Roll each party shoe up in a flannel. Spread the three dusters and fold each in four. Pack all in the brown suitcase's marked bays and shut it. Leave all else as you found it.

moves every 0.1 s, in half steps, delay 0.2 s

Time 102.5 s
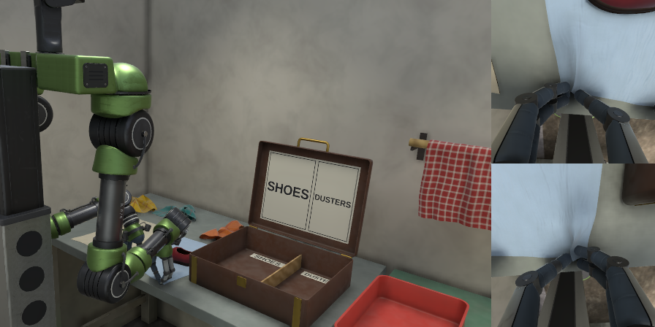C513 R436685585500600501581500442004t500490645i512510646m488511646e418639495 L407685611500600500581500441006t500510646i512487646m488488646e324640569

Rt500504500i500495500m500495500 Lt500494500i500505500m500505500
R497506500t500505500i500499500m500495500 L500504497t500494500m500505500
Rt500506500m500495500 Lt500499499i500500499m500506500
R498504499t500500499m500495500 L498506499m500506500
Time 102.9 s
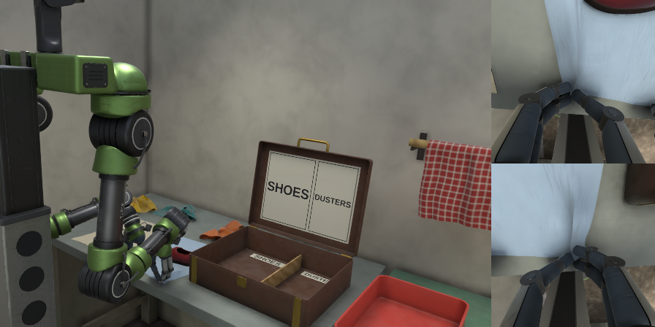C513 R435685585500600501581500442000t500493646i512508647m488506647e418639495 L408685610500600500581500441000t500505646i512490647m488492647e325640570

Rt500504498i500494498m500497499 Li500500499m500507499
Rt500509495i500489496m500493496 Lt500493498i500505499m500503499
Rt500514493i500487495m500491495 Lt500488496i500509498m500505497
Rt500514493m500491495 Lt500483493i500512496m500508495
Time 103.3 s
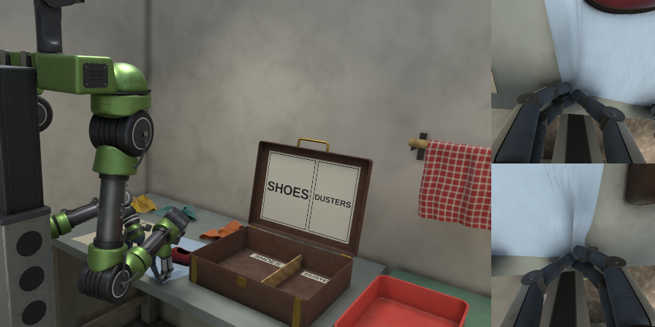C513 R435685585500600501581500442000t500494646i512508647m488503647e418639495 L408685610500600500581500441000t500507646i512488647m488497647e325640570

Lt500484492i500513495
Li500512495m500510495
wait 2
R500498500 L498502499
R502492501 L498496499
R502484504 L500488500
R504474505 L500478503502500501500
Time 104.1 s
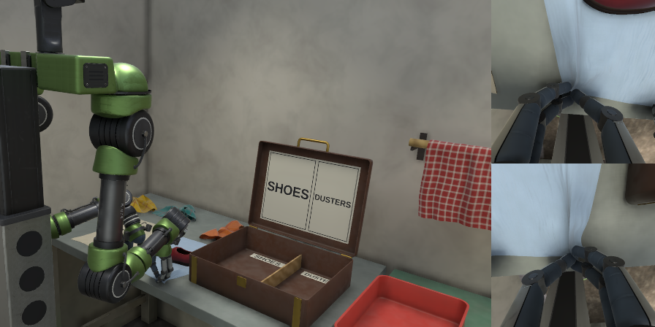C513 R435685585500600500581500442000t500496645i512507646m488502646e418639495 L408685610500600500581500441000t500505646i512489647m488495647e325640570

R504468508 L504472505
R505466509 L505470506
R506468512 L505472509
R507470513 L507474513
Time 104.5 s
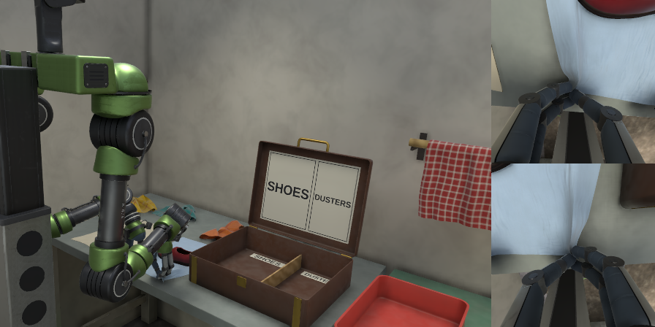C513 R436681586500600500581500442000t500496645i512507646m488502646e419639497 L408682611500600500581500441000t500503645i512490647m488497646e325640570

R509470515 L507474513
R511472516 L507474513
R509476515 L509478512
R506480512 L505482509
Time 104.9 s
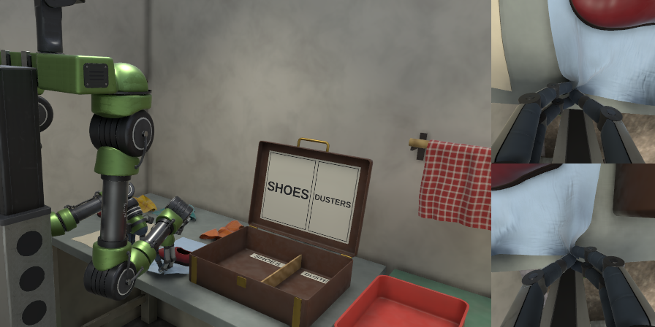C513 R437676589500600500581500442000t500496645i512507646m488502646e420640500 L409678613500600501581501441000t500503645i512490647m488497646e328640572

R502486507 L504488505
hold
hold
hold
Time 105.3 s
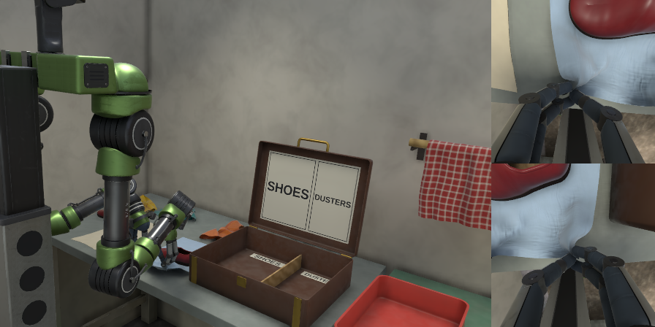C513 R439673591500600500581500442000t500496645i512507646m488502646e421640504 L411674615500600501581501441000t500503645i512490647m488497646e331641574

hold
R504494505497502500500 L502494504499500502500
R507488511 L505490509496500502500
R514480518496500502500 L512482517495500504500
R516476525495500504500 L516476522495500504500
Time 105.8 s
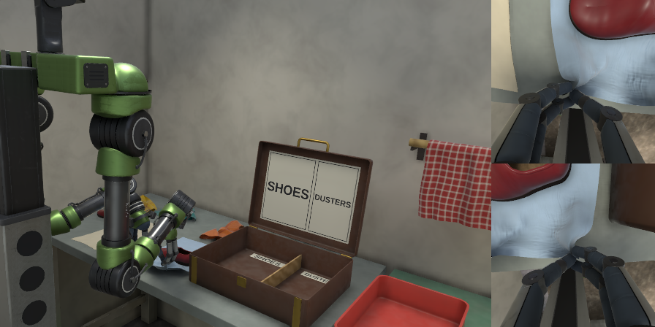C513 R439672591500600500581500441000t500496645i512507646m488502646e422640505 L411674615499600500581501441000t500503645i512490647m488497646e331641574

R520472530494500505500 L518472526494500505500
R521470532492500507500 L518472526492500504500
R523472533492500507500 L518474529491500505500
R523476536491500505500 L520478530491500505500
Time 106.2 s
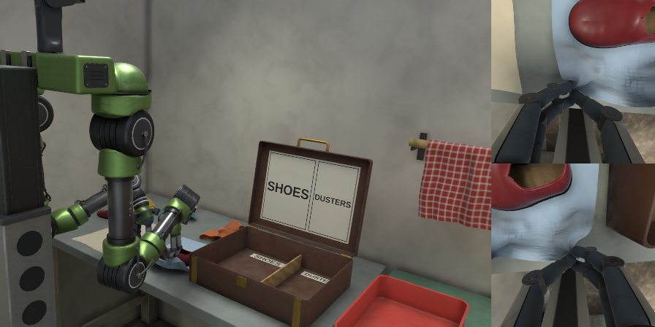C513 R442668595498600497581500441000t500496645i512507646m488502646e425641512 L413670618497600497581500441000t500503645i512490647m488497646e337641579

R525480537491500505500 L521482532491500508500
R526484538491500505500 L523486533489500507500
R526488538489500507500 L523488536489500507500
R526492538488500509500 L523490536488500509500
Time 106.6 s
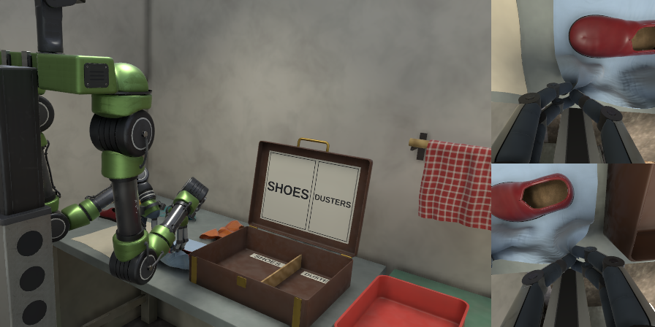C513 R446664602494599491581500441000t500496645i512507646m488502646e430640523 L417666624494599491581500441000t500503645i512490647m488497646e345640586

R528494539488500509500 L524494534488500509500
R528498539488500509500 L524496534488500509500
R528502539488500509500 L523502536487500510500
R526506538487500510500 L523504536487500510500
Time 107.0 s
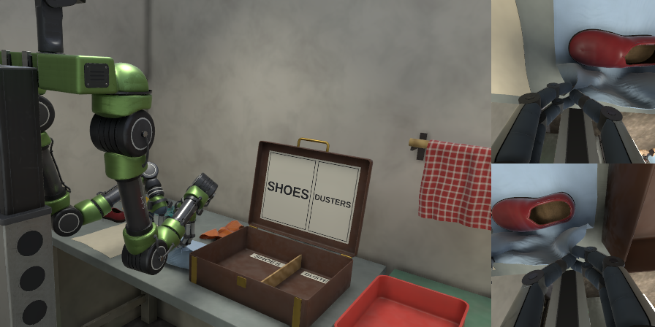C513 R450663608489598485581499441000t500496645i512507646m488502646e435638534 L421665630489598484581500441000t500503645i512490647m488497646e353638593

R526510538486500512500 L523510536486500512500
R526514538484502511500 L523512533484500511500
R525518537484500511500 L523518533484500511500
R523522536483500512500 L521520532484500511500
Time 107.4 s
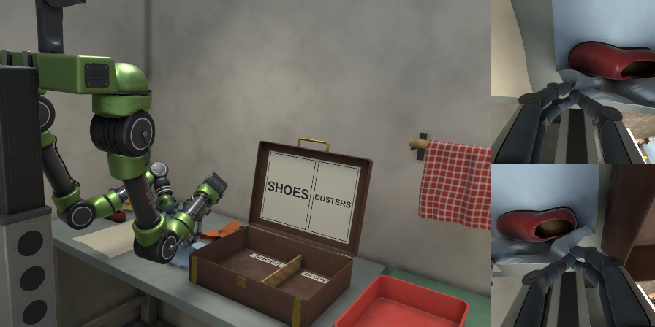C513 R455664615483596477581500441000t500496645i512507647m488502646e441634544 L425666636483596476581500441000t500503645i512490647m488497646e360634601

R523526533483500512500 L521524529484500511500
R524528531482500514500 L519526527483500512500
R522532530482500514500 L518530526482500514500
R520534526482500514500 L517530523482500514500
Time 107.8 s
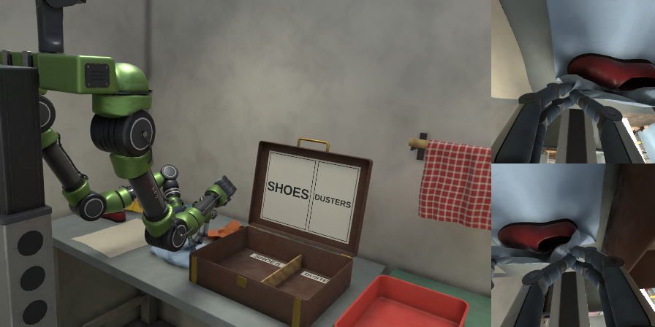C513 R459667622476591467581499441000t500496645i512507647m488502646e447629554 L429669642476591467581500441000t500503645i512490647m488497646e367629610

R515532519484502511500 L514528518483500512500
R510524513488500509500 L509520512488500509500
R504512505494500505500i500489495 L504512505
hold
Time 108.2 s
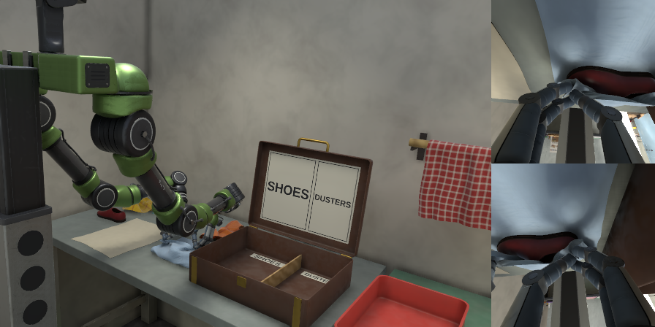C513 R463673626469584457581499441000t500496645i512507647m488502646e453621564 L432675646469584457581500441000t500503645i512490647m488497646e375622618

R498500499
hold
L498498499500500500500
hold
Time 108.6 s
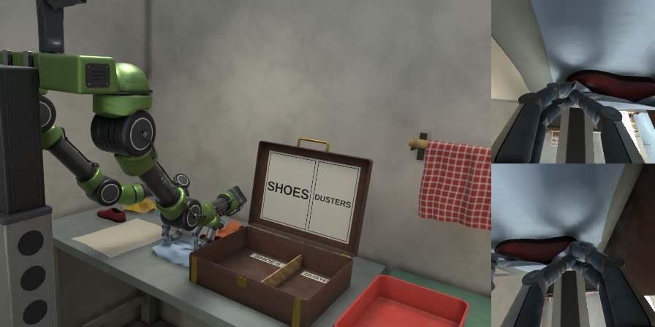C513 R464675627467582454581500441000t500496645i512507647m488502646e455618567 L433676647467583454581500441000t500503645i512490647m488497646e377620620

hold
R500500500499500502500 L500500500499500502500
R500504503498500503500 L502502504496500502500
R504508505495500504500 L504506508495500504500
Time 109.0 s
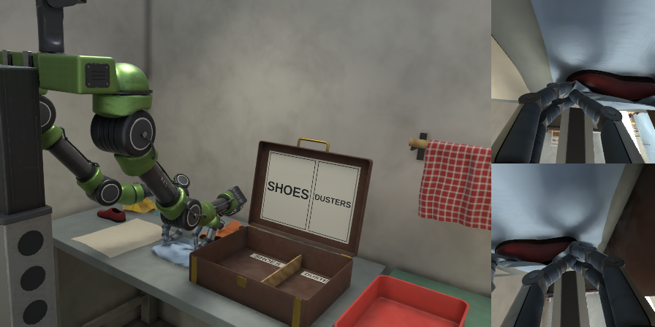C513 R464675627467582454581500441000t500496645i512507647m488502646e455618567 L433676647467582454581500441000t500503645i512490647m488497646e377620620

R504512508494500505500 L507508511494498505500
R504514508492500507500 L507510511492498507500
R504514508492500507500 L507508511492500507500
R504510505494500505500 L505506509494500505500
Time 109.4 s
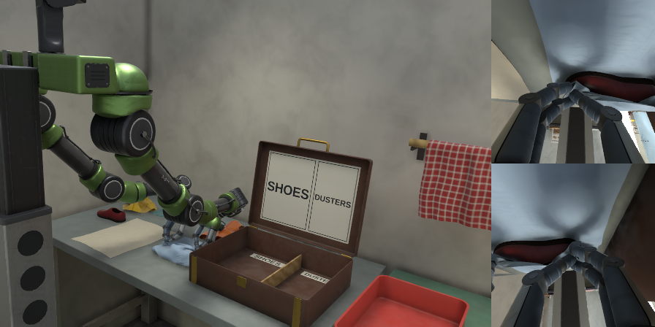C513 R464676628465580452581500441000t500496645i512507647m488502646e457615570 L433677648465580452581500441000t500503645i512490647m488497646e379616623

R502506504495500504500 L504504508495500504500
hold
hold
hold
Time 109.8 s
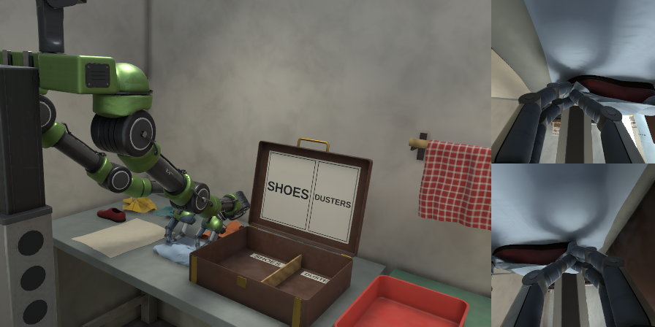C513 R465679630462577448581500441000t500496645i512507647m488502646e461607577 L435679650462577448581500442000t500503645i512490647m488497646e384609629

hold
hold
hold
R498498496
L495498496
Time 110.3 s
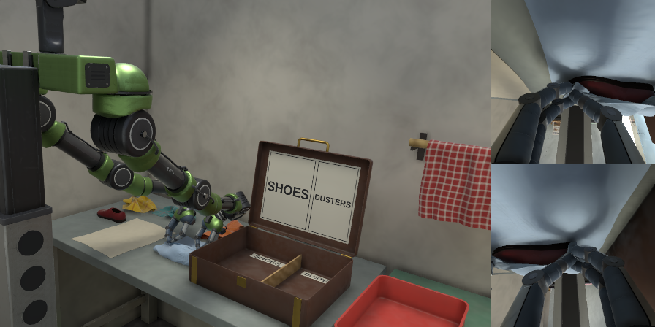C513 R465679630462576448581500441000t500496645i512507647m488502646e461605578 L435679650462576448581500442000t500503645i512490647m488497646e385607630

hold
hold
hold
Lm500508496
Rt500504497i500496497m500499498 Lt500495496i500505497m500501498
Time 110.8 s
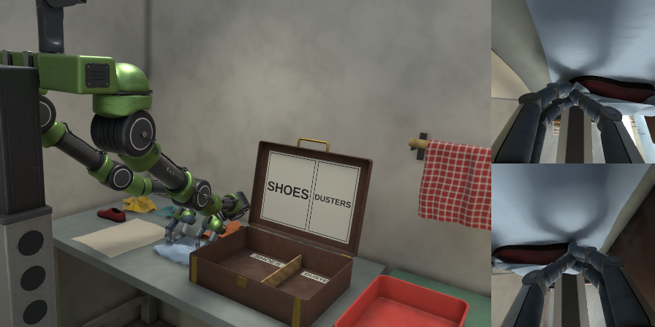C513 R465679630462576448581500441000t500496645i512507647m488502646e461605578 L435679650462576448581500442000t500503645i512490647m488497646e385608630

Rt500490500i500508499m500512500 Lt500511499i500494499m500489500
Rt500481501i500516500m500519501 Lt500520500i500487500m500481501
Rt500478502i500518501m500520502 Lt500520501i500485501
Rt500484501i500513501m500514501 Lt500520501i500489501m500487501
R496496495i500506500 Lt500510500
Rt500498500 Lt500505500i500499500
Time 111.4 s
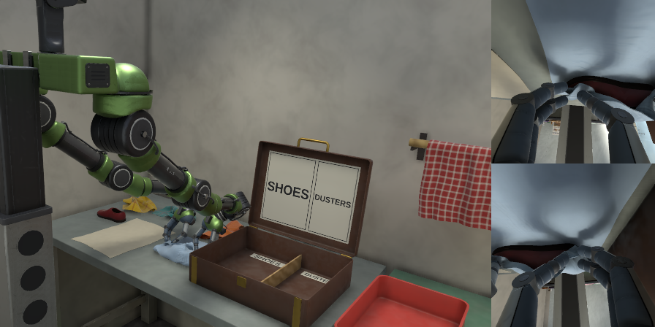C513 R465679630462576448581500441019t500482645i512518646m488517646e461605578 L435679650462576448581500442019t500518645i512481646m488483646e385608630

Lt500499500
Rt500501500 Lm500499500
hold
Lt500499500
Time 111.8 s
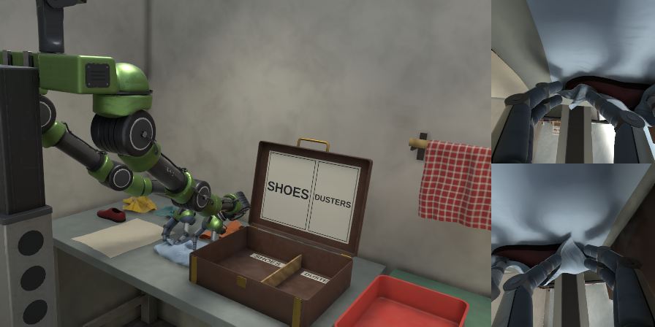C513 R465679630462576448581500441033t500474646i512524646m488524647e461606577 L435679650462576448581500442034t500527645i512476647m488477647e385608630

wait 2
R502492501505498496500 L502490501505500496500
R505484506512498491500 L505482506512500491500
R512474514519500485500 L511472516519500485500
R515466519526500480500 L514466524526500480500
R519466527530500478500 L517466531530500478500
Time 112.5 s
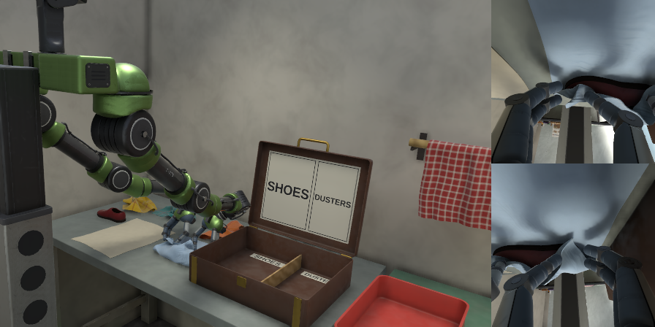C513 R466678631464578450581500442032t500475646i512524646m488524647e460608576 L435678651464578450581500442033t500525645i512476647m488476647e384610628

R521468532532500479500 L520468536533500477500
R524472534532500479500 L522472540533500477500
R526474535533500477500 L525474542533500477500
R527476536531500476500 L526478545533500477500
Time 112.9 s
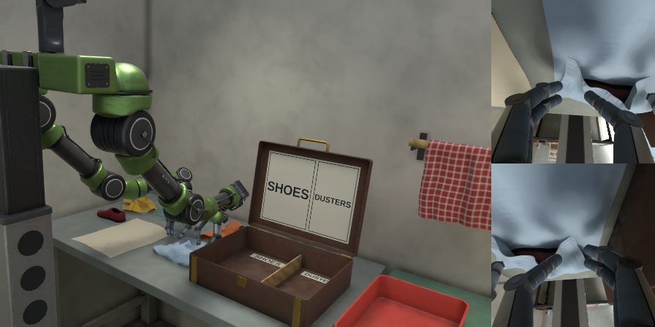C513 R469673635474590464581500441032t500475646i512524646m488524647e456615570 L438673656474590464581500442033t500525645i512476647m488476647e379617624

R526480538531500476500 L527480546533500477500
R528486539531500476500 L527486546531502476500
R528494539530500478500 L527494546530502478500
R524502534526500482500 L525502540525500481500
